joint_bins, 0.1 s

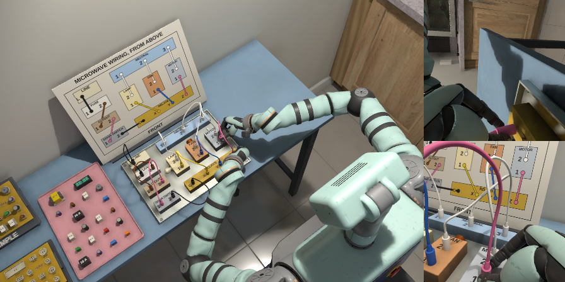R joints 74 43 -72 94 51 -47 113, 585 8 59, 4 63 -78, 100 -3 3, 1, tips 14 30 104, 13 49 106, 6 38 53. L joints 44 28 -36 115 58 -78 -15, 506 15 60, 65 1 -76, -5 100 -3, 2, tips 13 -29 104, 14 -48 106, 6 -38 53. Torso joints 234. Base. Camera 8 369 1289, 42 -23 -88, -58 -81 -6

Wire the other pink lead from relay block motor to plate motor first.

128 128 128 128 128 128 128 0 128 128 128 128 128 128 128 128 128 127 128 128 128 128 129 127 0 128 124 126 129 132 125 128 129 129 128 128 128 128
